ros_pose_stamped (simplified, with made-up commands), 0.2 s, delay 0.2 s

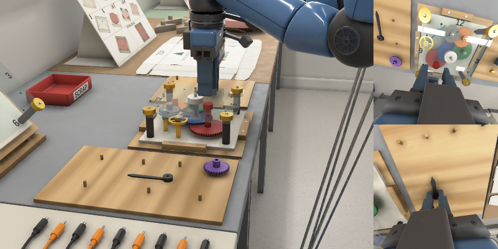R 407 -212 25, 0 0 -100, 0 -100 0, 17. L 374 34 117, 0 1 -100, 0 -100 -1, 38. Base. Camera 205 939 440, 21 -89 -40, -97 -22 -1
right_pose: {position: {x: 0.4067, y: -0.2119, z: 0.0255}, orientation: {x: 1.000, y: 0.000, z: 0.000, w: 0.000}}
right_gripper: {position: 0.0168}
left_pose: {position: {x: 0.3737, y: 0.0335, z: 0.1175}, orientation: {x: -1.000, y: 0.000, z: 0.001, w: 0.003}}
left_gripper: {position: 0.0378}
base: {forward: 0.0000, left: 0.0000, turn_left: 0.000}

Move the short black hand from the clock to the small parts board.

right_pose: {position: {x: 0.4069, y: -0.2117, z: 0.0212}, orientation: {x: 1.000, y: -0.001, z: 0.001, w: 0.000}}
right_gripper: {position: 0.0000}
left_pose: {position: {x: 0.3732, y: 0.0329, z: 0.1100}, orientation: {x: -1.000, y: 0.000, z: 0.001, w: -0.001}}
base: {forward: 0.0000, left: -0.0001, turn_left: 0.000}
